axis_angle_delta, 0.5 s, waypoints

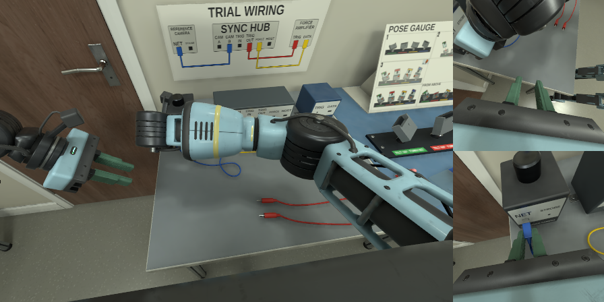R 620 104 51, 69 1 -72, 1 -100 0, 15. L 436 187 113, 6 -64 -76, -100 -8 0, 28. Base. Head -8 50. Camera 187 -10 461, 63 -9 -77, -14 -99 0

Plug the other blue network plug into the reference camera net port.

right position: 1.2 0.0 0.0; rotation: -0.46 -0.89 -0.04 1.0; gripper: 0.0
left position: 0.0 0.0 0.0
base: -0.1 -0.1 0.0
head: -0.7 -0.2
